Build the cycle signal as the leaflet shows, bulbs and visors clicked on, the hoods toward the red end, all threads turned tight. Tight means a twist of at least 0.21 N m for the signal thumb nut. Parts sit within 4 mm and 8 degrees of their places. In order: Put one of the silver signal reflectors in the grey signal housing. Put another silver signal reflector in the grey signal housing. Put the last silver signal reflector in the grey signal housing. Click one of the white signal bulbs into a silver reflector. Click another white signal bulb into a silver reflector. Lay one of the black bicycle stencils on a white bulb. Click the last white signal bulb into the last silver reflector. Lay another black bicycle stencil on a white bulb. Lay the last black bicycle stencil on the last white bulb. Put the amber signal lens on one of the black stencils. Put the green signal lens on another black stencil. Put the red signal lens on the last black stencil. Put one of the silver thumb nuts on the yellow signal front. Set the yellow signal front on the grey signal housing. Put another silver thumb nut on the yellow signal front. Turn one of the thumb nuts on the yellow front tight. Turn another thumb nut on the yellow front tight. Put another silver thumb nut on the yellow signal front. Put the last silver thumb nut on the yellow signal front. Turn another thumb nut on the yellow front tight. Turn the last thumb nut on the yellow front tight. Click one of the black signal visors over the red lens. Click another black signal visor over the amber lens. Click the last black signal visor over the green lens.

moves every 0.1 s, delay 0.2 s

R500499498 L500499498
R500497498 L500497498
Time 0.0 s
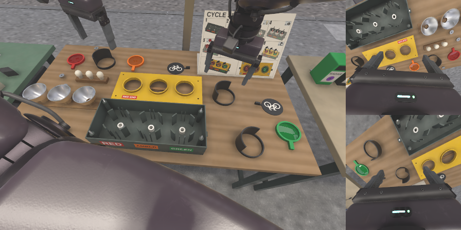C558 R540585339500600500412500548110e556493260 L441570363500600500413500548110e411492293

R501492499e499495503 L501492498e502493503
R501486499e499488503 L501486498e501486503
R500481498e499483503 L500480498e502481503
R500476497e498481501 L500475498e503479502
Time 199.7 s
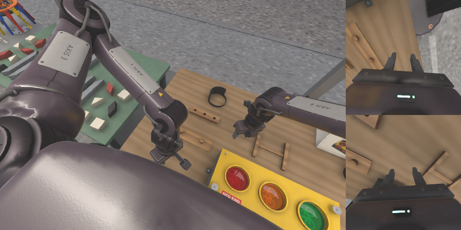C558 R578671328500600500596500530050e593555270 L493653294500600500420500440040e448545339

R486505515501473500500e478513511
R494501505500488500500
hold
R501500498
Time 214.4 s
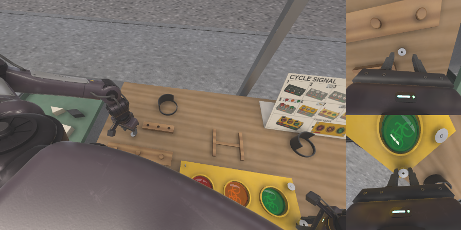C558 R606658238499600500577500564026e615551174 L446673336500600500409500542050e393556312

R500505498
R500505499
R500505499
R499505499
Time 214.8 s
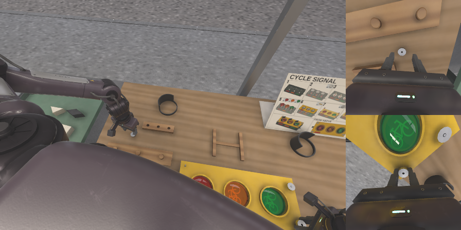C558 R606660238499600500577500564026e616551175 L446673336500600500409500542050e393556312

R500504499
R500499499
hold
hold
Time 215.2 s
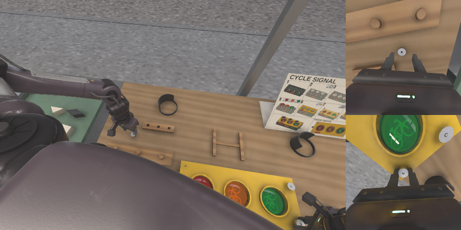C558 R607661238499600500577500564026e616551176 L446674336500600500409500542050e394556313

hold
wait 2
L502514499
L504527500
R499499500 L503526500
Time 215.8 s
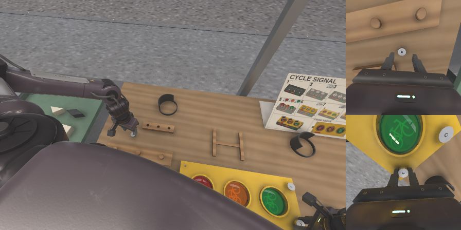C558 R606661238500600500577500564026e616551176 L446674336500600500409500542050e394557314

L501518499
L499509499
hold
L499499499
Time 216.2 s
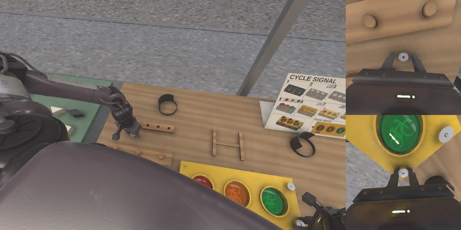C558 R606661238500600500577500564026e616551176 L447684336500600500409500542050e398561317

L499499499500500500470
hold
hold
hold
